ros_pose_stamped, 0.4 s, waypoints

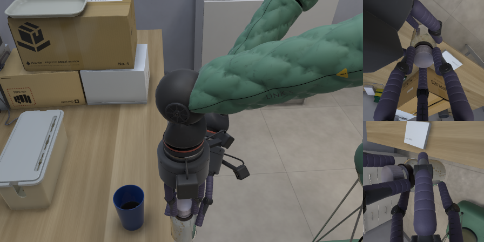R 675 109 173, 32 69 -65, 65 -66 -38, 59. L 681 121 227, -1 0 -100, -88 48 1, 31. Camera 710 480 733, -5 -76 -65, -100 7 0
right_pose: {position: {x: 0.6754, y: 0.1085, z: 0.1734}, orientation: {x: -0.866, y: -0.272, z: -0.284, w: 0.309}}
right_gripper: {position: 0.0589}
left_pose: {position: {x: 0.6812, y: 0.1214, z: 0.2267}, orientation: {x: 0.512, y: -0.859, z: -0.002, w: 0.002}}
left_gripper: {position: 0.0308}

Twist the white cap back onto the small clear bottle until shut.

right_pose: {position: {x: 0.6747, y: 0.1091, z: 0.1753}, orientation: {x: -0.865, y: -0.271, z: -0.284, w: 0.314}}
right_gripper: {position: 0.0501}
left_pose: {position: {x: 0.6812, y: 0.1215, z: 0.2252}, orientation: {x: 0.011, y: -1.000, z: -0.002, w: 0.002}}
left_gripper: {position: 0.0002}
